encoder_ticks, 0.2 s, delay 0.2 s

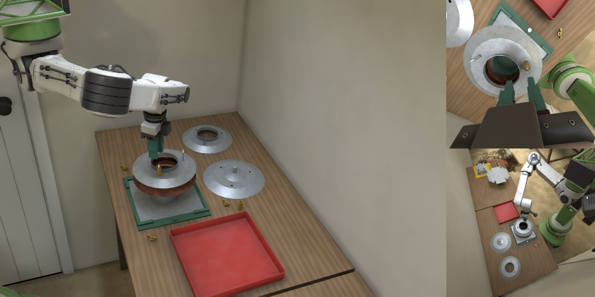R joints 92 105 -111 129 -91 65 -87, 582 -170 220, 0 1 -100, -85 -53 0, 27. Torso joints 557. Base. Camera 5 -1142 1044, 54 61 -58, 78 -63 6
3093,3242,789,3518,1016,2783,1055,27,557,0,0,2048

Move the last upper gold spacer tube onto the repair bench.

3107,3199,728,3478,957,2760,1019,27,557,0,0,2048
